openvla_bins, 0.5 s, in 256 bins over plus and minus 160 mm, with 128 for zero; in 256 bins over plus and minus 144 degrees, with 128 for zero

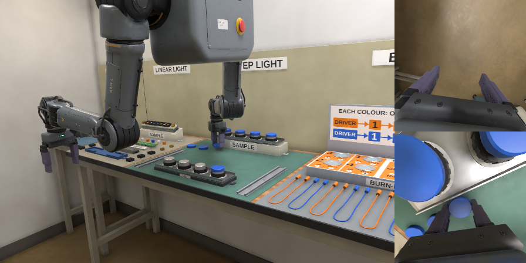R 111 66 1642, 6 98 21, 56 14 -82, 51. L -481 118 1104, 6 98 21, -58 21 -79, 94. Base. Camera 450, -6 -98 -21

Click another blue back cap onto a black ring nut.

122 67 106 128 130 128 105 128 128 128 128 128 128 255 128 128 128
